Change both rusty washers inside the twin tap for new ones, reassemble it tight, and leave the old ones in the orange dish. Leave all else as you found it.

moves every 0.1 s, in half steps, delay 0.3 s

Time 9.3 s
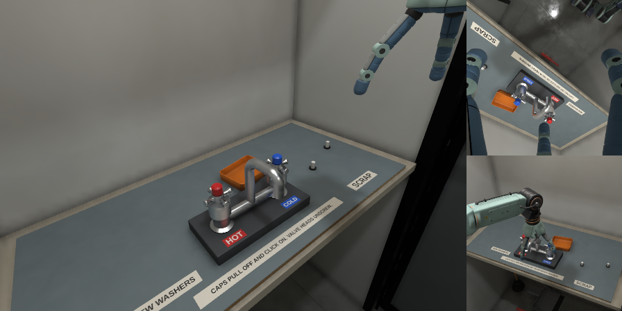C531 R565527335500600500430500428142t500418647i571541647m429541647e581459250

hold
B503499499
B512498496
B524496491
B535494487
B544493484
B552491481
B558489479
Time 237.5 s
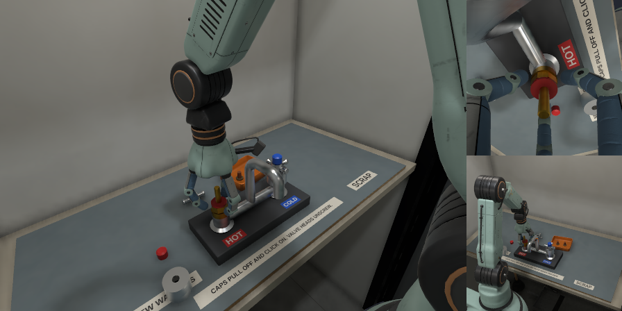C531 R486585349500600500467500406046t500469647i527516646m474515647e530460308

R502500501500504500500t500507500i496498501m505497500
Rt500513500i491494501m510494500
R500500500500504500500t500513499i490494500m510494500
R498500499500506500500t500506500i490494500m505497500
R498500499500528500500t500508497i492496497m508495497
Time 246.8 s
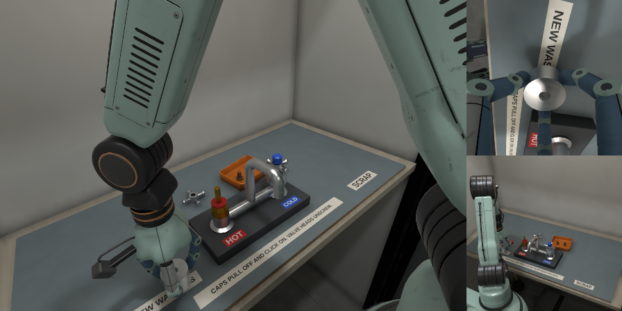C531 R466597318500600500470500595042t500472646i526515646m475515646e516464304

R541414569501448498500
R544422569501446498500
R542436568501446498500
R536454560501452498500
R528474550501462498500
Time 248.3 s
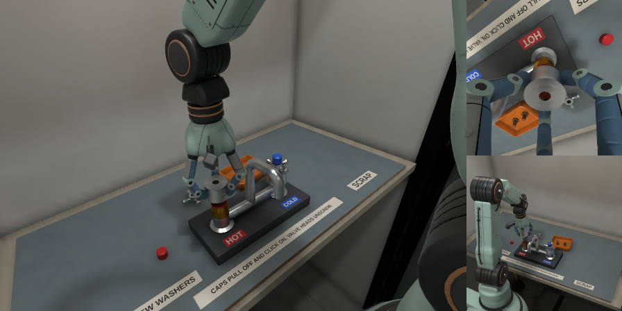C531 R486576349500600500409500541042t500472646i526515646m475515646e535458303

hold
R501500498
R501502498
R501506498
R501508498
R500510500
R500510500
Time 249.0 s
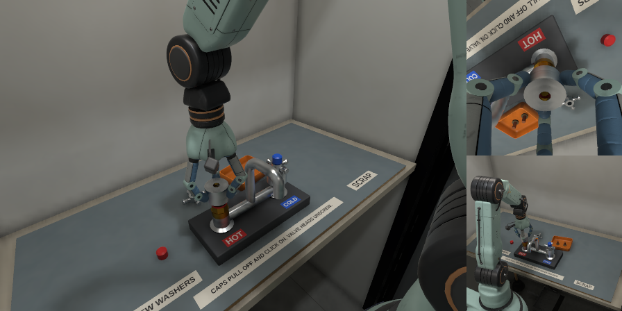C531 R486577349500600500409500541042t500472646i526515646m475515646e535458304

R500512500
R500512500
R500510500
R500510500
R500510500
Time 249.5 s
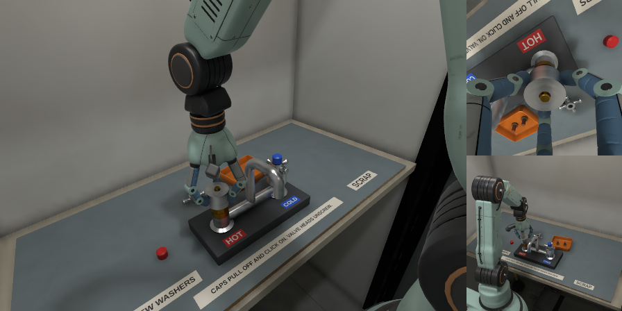C531 R486580349500600500409500541042t500472646i526515646m475515646e533459305

R500510500
R502510501t500521491i473486486m528484486
R502512501
R500512500
R498510499
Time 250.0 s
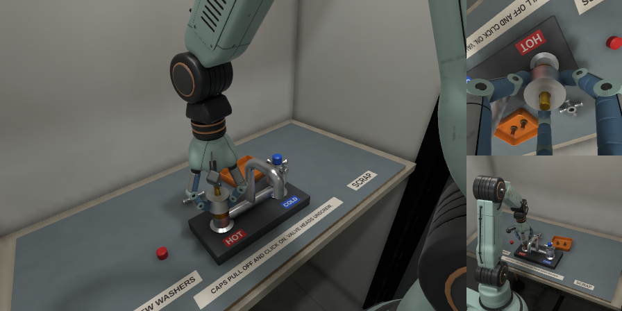C531 R486583349500600500409500541042t500472646i526515646m475515646e532459306

R500510500
R500510500
R500508500
hold
hold
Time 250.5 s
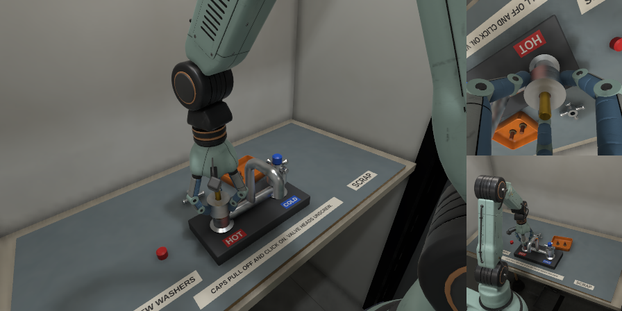C531 R486586349500600500409500541042t500472646i525515646m475515647e530460308

Rt500516494i479488491m522488490
R500498500t500506498i493496497m508496497
Rt500499500i501500500m499500500
R500496500t500497500i502502500m497501500
R500484500t500495500i504502500m496502500
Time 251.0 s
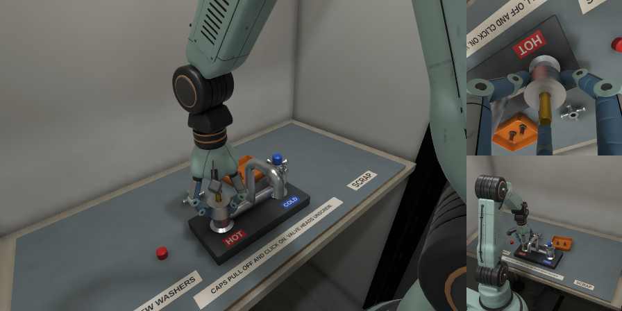C531 R486587349500600500409500541042t500472646i526515646m475516647e530460308

R500470500t500485500i512507500m488506500
R500460500t500488500i510505500m490505500
R500454500i506503500
R500450500m498501500
R500448500
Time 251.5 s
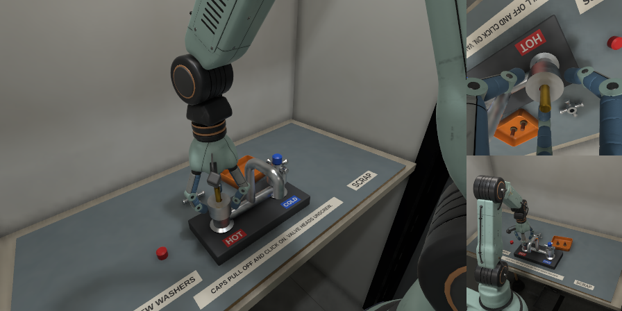C531 R486582349500600500409500541062t500461647i534520646m466520647e532459307

R500450500
R500450500
R499450502
R496452505500502500500
R487476518500510500500
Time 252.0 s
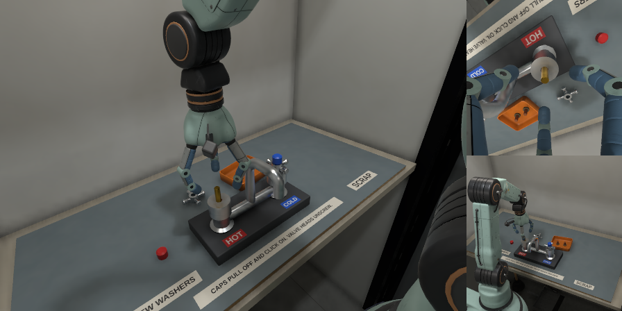C531 R486569349500600500409499541070t500457647i537522646m462522647e538456300

R476500535500518500500
R470526545498524499500
R466544550500528500500
R461562556500532500500
R457578563500534500500
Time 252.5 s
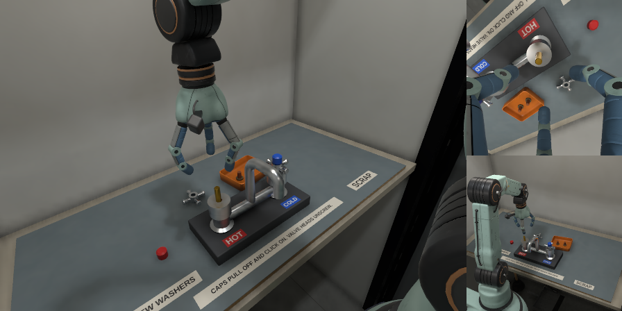C531 R482562354500600500413500550070t500457647i537521646m462522647e539456300

R457592563502532501500
R459598557502530501500
R466596550502528501500
R471588543503524500500
R478566532503518500500
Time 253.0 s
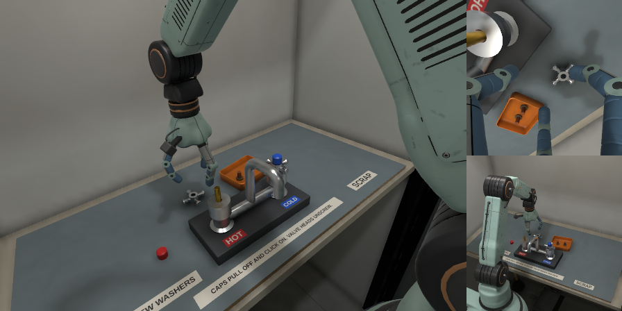C531 R472582370500600499432501573070t500457647i537521646m462522647e522467318

R486542520502512501500
R492518509
hold
R500500500
hold
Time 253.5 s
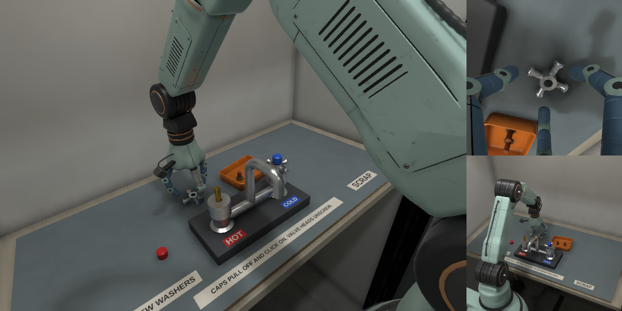C531 R466600379501600500446501584070t500457647i537521646m462522647e510480331

hold
R500510500
R501520498
R501522498500498500500
R500518500
R500510500
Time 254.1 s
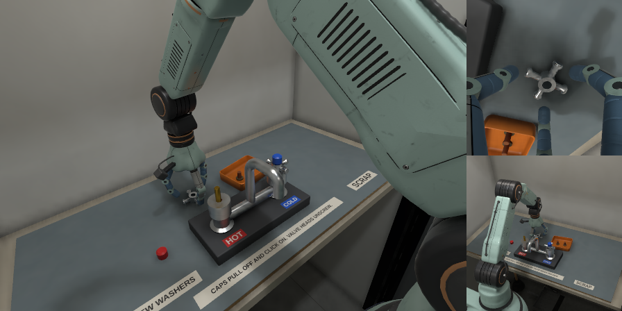C531 R465602379500600500446500584070t500457647i537521646m462522647e510481331

R500504500
hold
hold
R500502500t500506500i495497500m506497500
Rt500512500i490494500m511494500
Rt500512500i490494500m511494500
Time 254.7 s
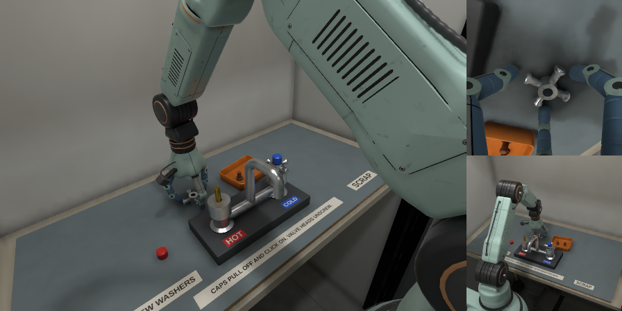C531 R466605379500600500445500583070t500457647i537521646m462522647e509483333

Rt500512500i490494500m511493500
Rt500505498i495497498m506496497
R500502500t500515495i483489493m517488492
Rt500524489i473482485m526482485
R502498501t500527488i472479483
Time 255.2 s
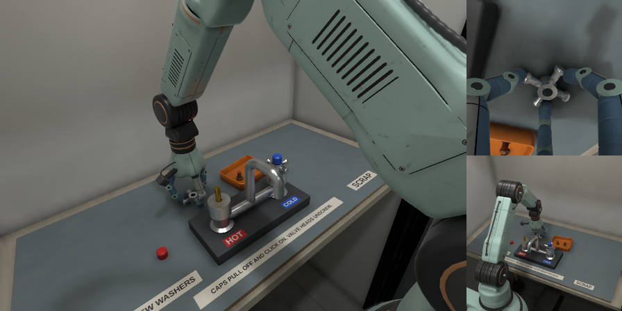C531 R466605379500600500445500583052t500466648i529518647m471518648e509483333

R500486500t500528488i478483487m522483486
R501468498i482483488m520481486
R506444490i483482489m519481487
R514426480i483482488
R523416467500498500500
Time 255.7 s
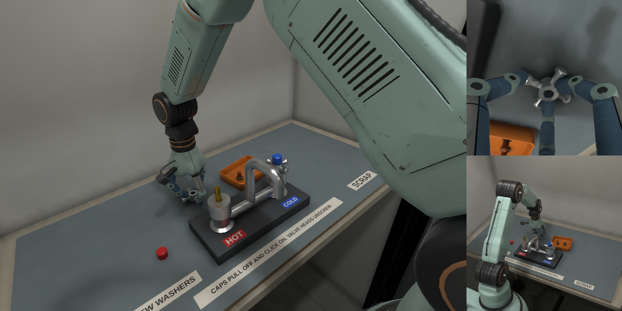C531 R466603379500600500445500583033t500469646i514515643m485515643e509482332

R529412457
R536410449500498500500
R538410446i484481487m518480486
R542416438498498499500
R544426433498498499500
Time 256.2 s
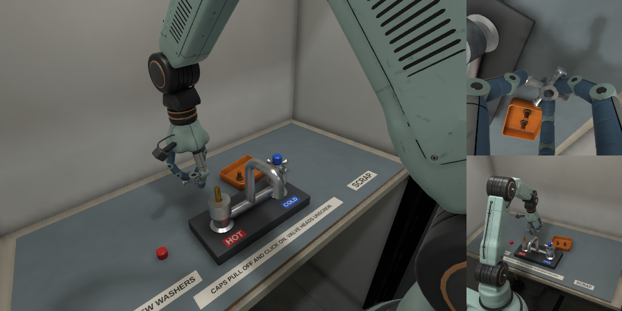C531 R471582371500600501444499583033t500469646i514515643m485515643e519470321

R541442440498498499500
R534460450
R529480457498498499500
R525498464
R515522479i484480487m518479486
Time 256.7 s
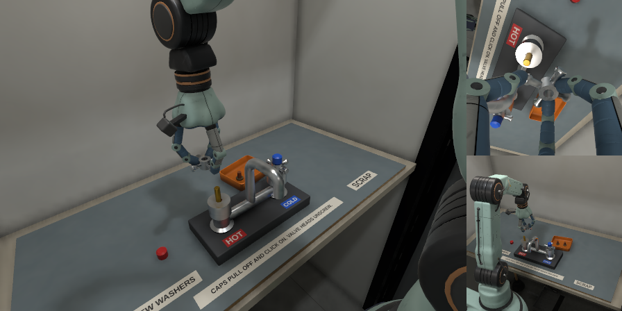C531 R482563354500600501443499582033t500469646i515515643m485515643e536457303

R505540494
R500542500
R499532502
R500518500
hold
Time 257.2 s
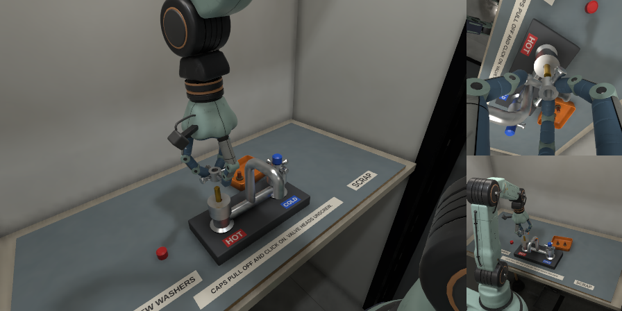C531 R487567348500600500442500581033t500468646i515515643m485515643e540456298

Rm517478486
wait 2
R500502500i485480488
R500506500
R500510497
R500510497
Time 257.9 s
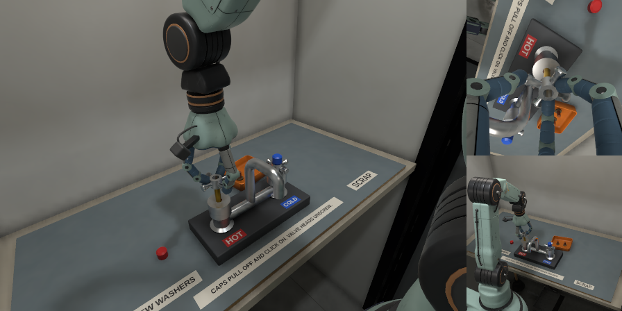C531 R487570348500600500442500581033t500468646i515515643m485515643e538456300

R500510500
R500512500
R500512500i486480488m516478486
R500510500
R500510500
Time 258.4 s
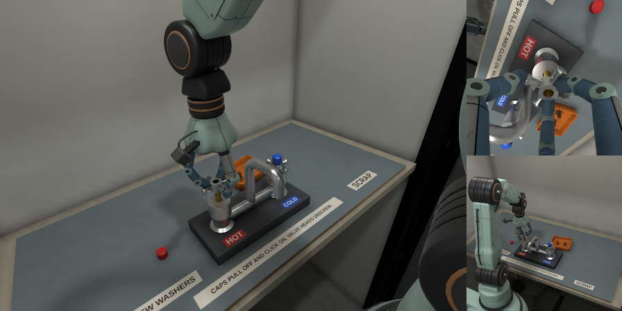C531 R487573348500600500442500581033t500468646i515515643m486515643e537457301

R500510500
R500510500
R500510500
R500512500m515477486
R500512500
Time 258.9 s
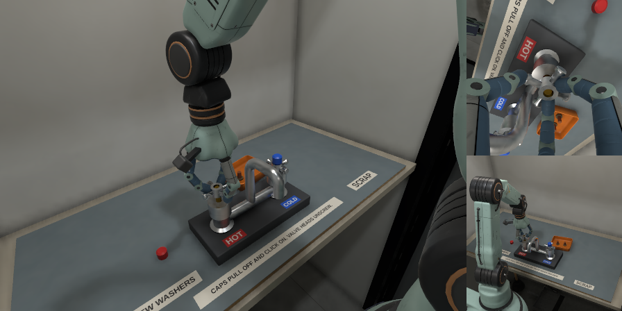C531 R486576348500600500442500581033t500468646i515514643m486515643e536457303

R500510500
R500510500
R500508500
Ri487479489
hold
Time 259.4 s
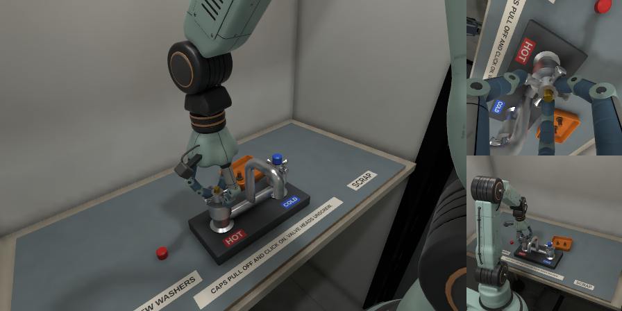C531 R486579348500600500442500581033t500468646i515514643m485515643e534458304

hold
Rt500515495i492492495m509490494
R500500500t500501500i499500500m501500500
R502498501t500498500i502501500m498501500
R502496501t500496500i503502500m496502500
R500486500t500490499i514506501m485506501
R500472500t500486499i520508502m479508502
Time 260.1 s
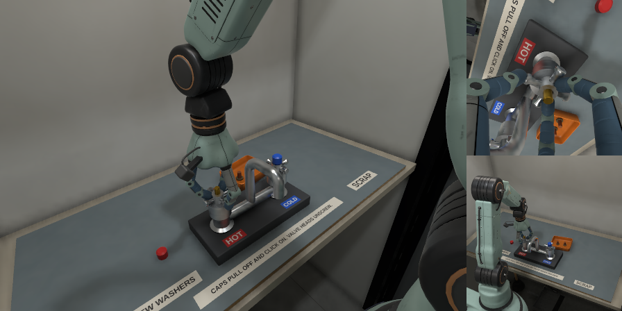C531 R486580348500600500442500581035t500466647i516515643m485515644e534458304

R500460500t500493500i517506502m483506502
R500454500t500499501i510503502m490502502
R500450500m496500501
R498450499t500502500i502500501
R497452497500498500500m499500500
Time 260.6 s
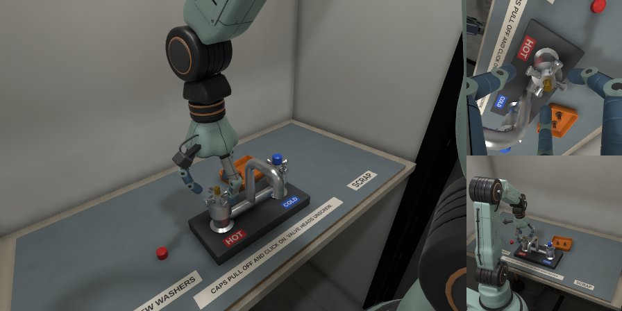C531 R487573348500600500442500581070t500454646i535522645m465522646e536457302

R490458497500496500500
R474482491500488500500
R458510485500480500500
R445534482498476499500
R437546478500472500500
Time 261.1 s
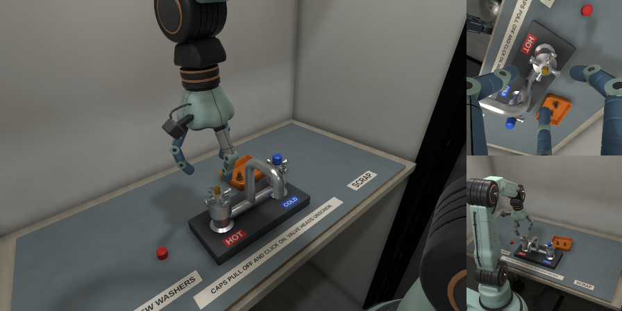C531 R485561347500600501440499580071t500456646i538522647m462522646e542455297

R427558475500468500500
R422568471499464502500
R427582475499468502500
R442594479500474503500
R456598484500480503500
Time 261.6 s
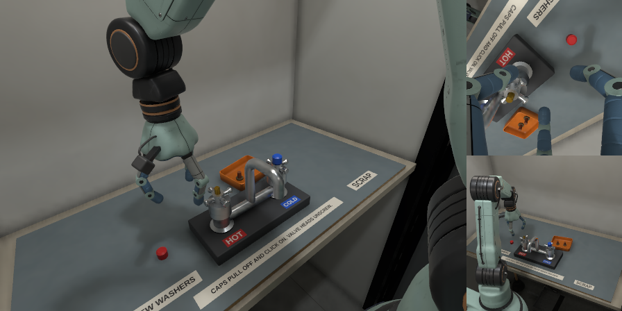C531 R468572341501600500421501561071t500456646i538522647m462522646e530459303

R468592488500484503500
R480568493500490500500
R488542495500494500500
R494520498
hold
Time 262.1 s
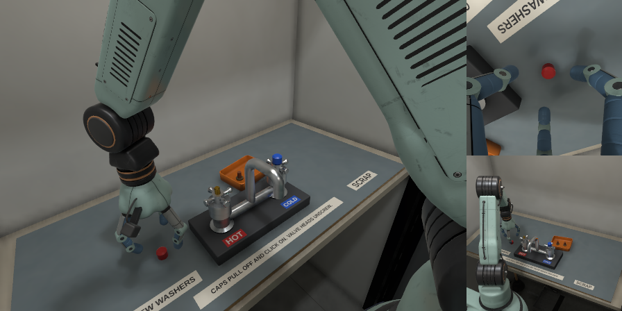C531 R454597336500600500410500543071t500456646i538522647m462522646e510470311

R500500500
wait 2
R502510501t500512500i490493500m510494500
R502520501
R499524502t500512500i490494500m510494500
R499522502t500512500i489494500m510494500
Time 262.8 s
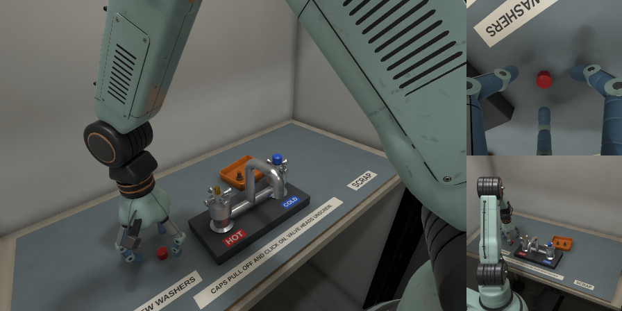C531 R453601336500600500409500542071t500456646i538522647m462522646e506473312

Rt500512500i489494500m510494500
R500504500t500512500i489494500m510494500
Rt500512500i489494500m510494500
Rt500505500i493496500m510494500
Rt500503500i497498500m502499500
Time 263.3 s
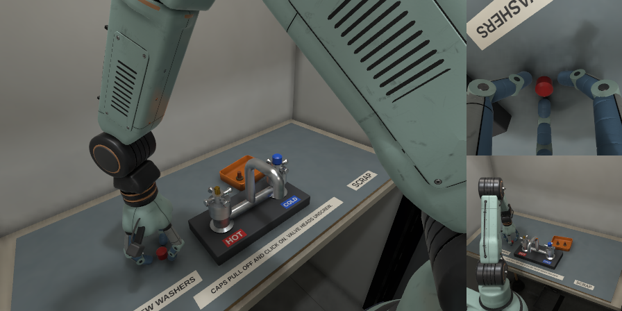C531 R453606336500600500409500542035t500476647i522513647m477513647e503475314

Rt500507496i490494494m509495494
Rt500514492i481489488m518490488
R500496500t500519489i475486483m524486484
R502482501i477487484m523487485
R503462503
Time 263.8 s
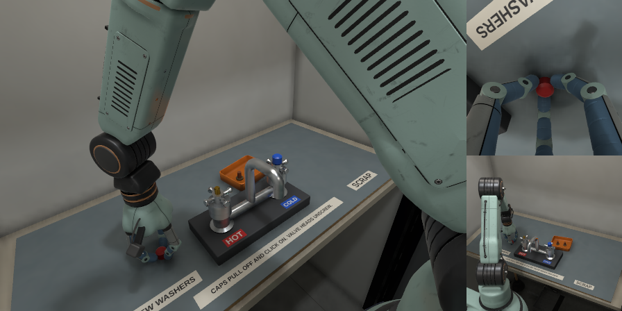C531 R453606336500600500409500542018t500484647i515509648m484509647e503475314

R516436506
R531414510i478488485
R542404515
R548404520
R559414524
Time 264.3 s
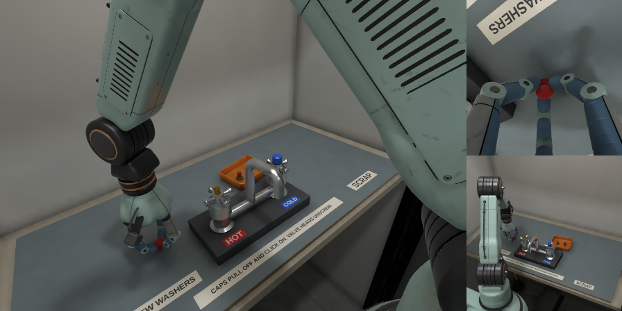C531 R455598337500600500409500542015t500486646i513507646m484509646e508471312

R567428526
R570446528
R572460530
R567476526
R557490522
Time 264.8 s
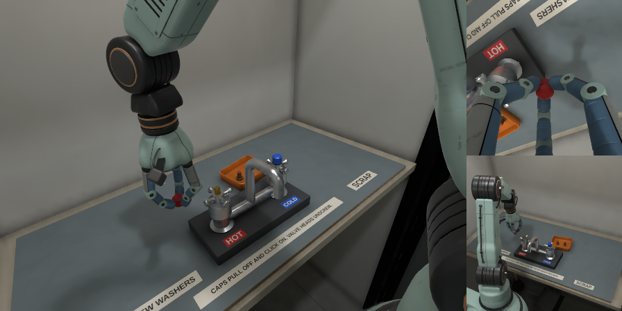C531 R469574342500600500409500542015t500486646i513508646m484509646e529460304

R535510514
R515526507
R503522503
hold
hold
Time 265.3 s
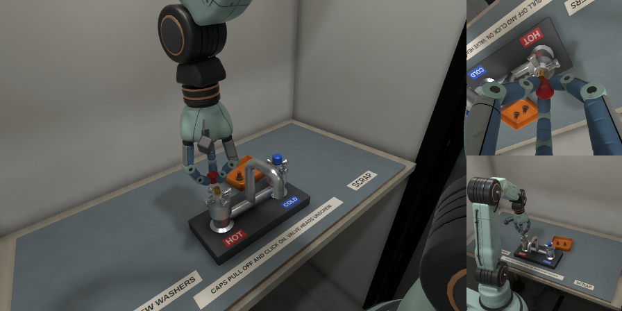C531 R485569348500600500409500542015t500486646i513508646m484509646e538456300

hold
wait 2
R501502498
R501504498
R501506498
R501510498
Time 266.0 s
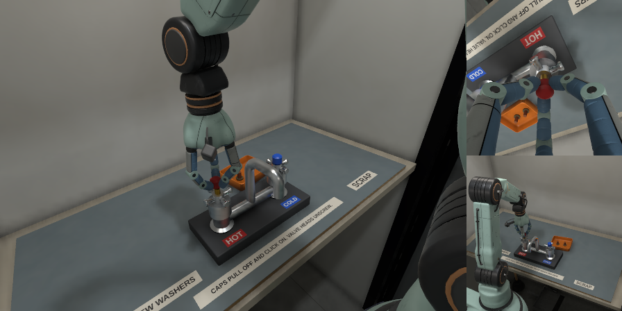C531 R486572349500600500409500542015t500486646i513508646m484509646e537457301

R500512500
R500512500
R500510500
R500510500
hold
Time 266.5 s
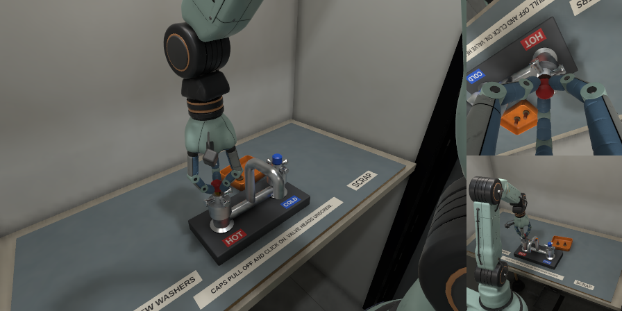C531 R486574348500600500409500542015t500486646i513508646m484509646e536457302

Ri478489486m524487485
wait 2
R500506500
R500508500
R500512500
R500516500
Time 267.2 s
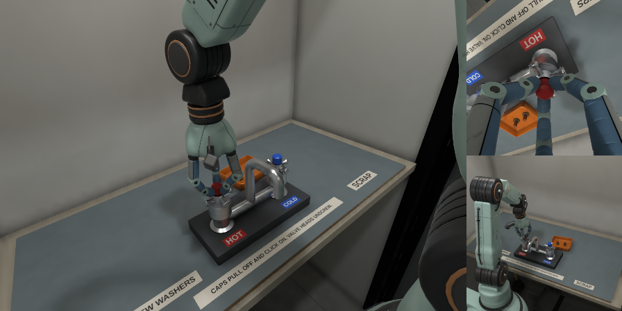C531 R486575348500600500409500542015t500486646i513507646m485508646e535457303

R500520500
R500524500i478487486m523487486
hold
hold
R500514500
R500506500
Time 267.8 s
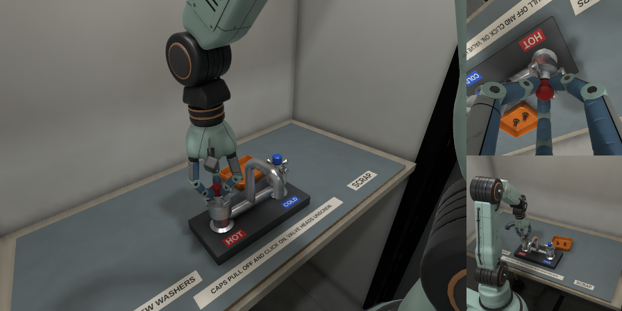C531 R486576348500600501409500542014t500486645i513507645m485508645e535458303

R500500500
R500496500
R500496500
hold
R502496501
hold
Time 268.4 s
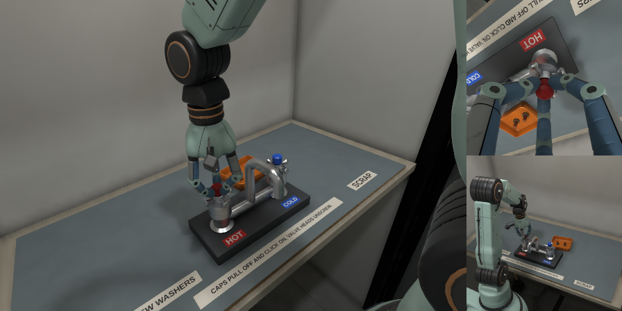C531 R486576348500600500409500542015t500486645i513507646m484508646e535458303

Rt500513493i482490489m518490490
R500498500500498500500t500505498i494496497m506496497
R500500500500494500500t500499500i501500500m499500500
Rt500497500i503502500m497502500
R500498500t500495500i504502500m496503500
R500488500t500482500i515509500m486509500
R500474500t500471500i524514500m477514500
R500454500t500470500i527516500m476515500
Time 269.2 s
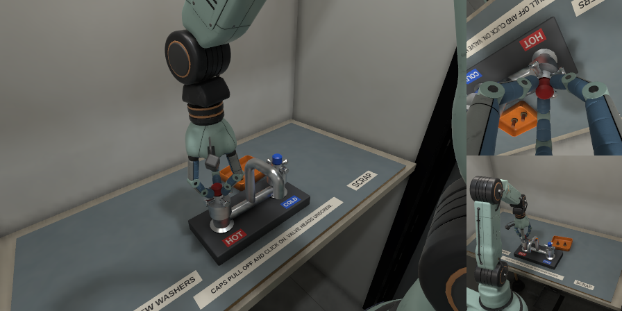C531 R486575348500600500408500539021t500483646i516509646m482510646e535458303

R500434500m483510500
R503416497t500491500i510506500
R506402492
R519404474i501501500
R532424456
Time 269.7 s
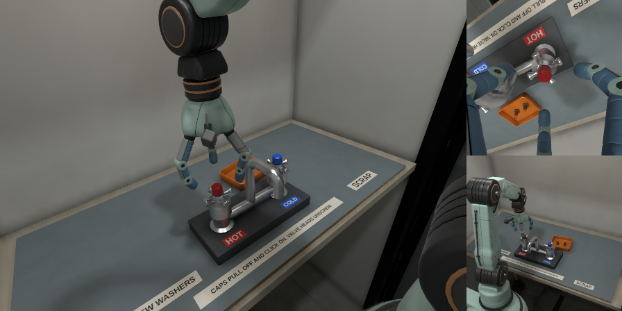C531 R486563348500600500408500539086t500449646i544525647m456526647e540456299

R533452455
R527478465
R513494482
hold
hold
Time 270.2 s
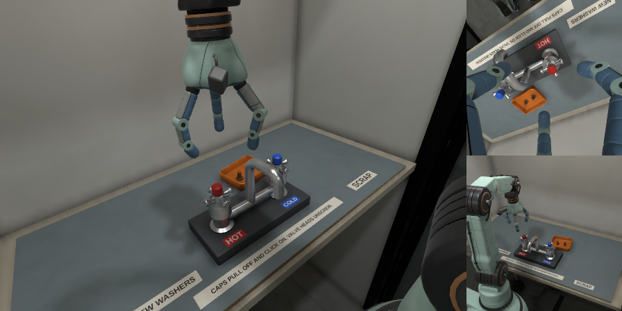C531 R492543340500600501408499539090t500447646i546526647m454526647e554453286

hold
hold
hold
hold
hold
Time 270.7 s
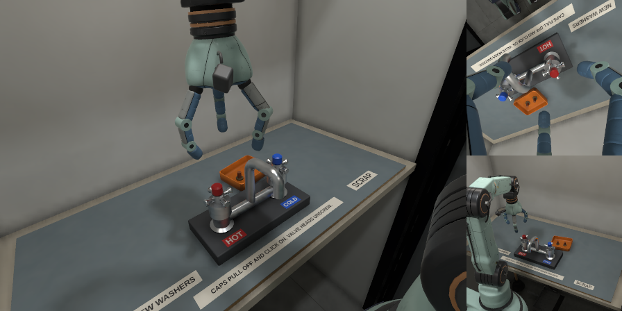C531 R493543338500600500408500539090t500447646i546526647m454526647e556453284

hold
hold
hold
hold
hold
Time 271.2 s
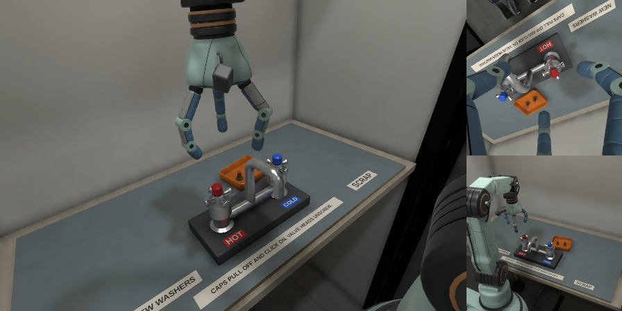C531 R493543338500600500408500539090t500447646i546526647m454526647e556453284

done
